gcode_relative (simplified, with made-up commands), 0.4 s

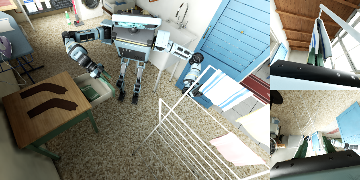R 547 -89 1044, 6 76 -64, -100 1 -9, 51. L 495 610 1119, 42 30 86, 75 -65 -15, 3. Base. Camera 1141 162 1806, -59 -4 -81, -20 97 10

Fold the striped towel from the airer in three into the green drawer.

T2 G91 G1 X-22.3 Y20.0 Z4.1 A-13.0 B-3.5 C-7.5 S0.0
